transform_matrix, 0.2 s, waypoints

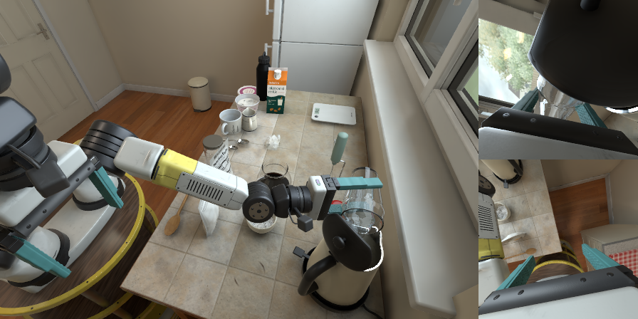R 498 -126 403, 0 0 -100, 0 -100 0, 110. L 967 173 275, 94 34 -3, -1 -6 -100, 78. Camera 798 -226 733, -25 67 -70, 95 30 -5
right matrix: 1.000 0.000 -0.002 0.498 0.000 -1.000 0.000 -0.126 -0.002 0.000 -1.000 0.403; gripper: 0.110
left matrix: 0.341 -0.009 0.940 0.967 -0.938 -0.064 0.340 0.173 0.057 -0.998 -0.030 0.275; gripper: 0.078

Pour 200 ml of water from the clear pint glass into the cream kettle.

right matrix: 1.000 0.000 -0.001 0.498 0.000 -1.000 0.000 -0.126 -0.001 0.000 -1.000 0.403
left matrix: 0.342 -0.015 0.940 0.967 -0.930 -0.152 0.335 0.175 0.137 -0.988 -0.066 0.272; gripper: 0.055
